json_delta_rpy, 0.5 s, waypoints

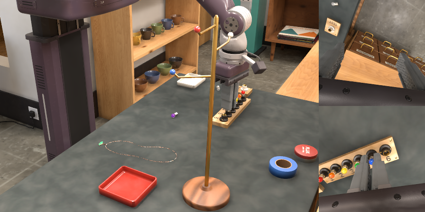R 611 -162 48, 0 0 -100, -21 -98 0, 10. L 528 150 202, 0 -1 -100, -28 96 -1, 94. Camera 945 -1073 526, -46 76 -45, 86 51 -1

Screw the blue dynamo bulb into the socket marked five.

{"right": {"position": {"x": 0.3, "y": -0.3, "z": -0.2}, "rotation": {"roll": -0.2, "pitch": -0.2, "yaw": -64.1}, "grip": 0.08}, "left": {"position": {"x": 0.1, "y": 0.0, "z": -0.1}}}
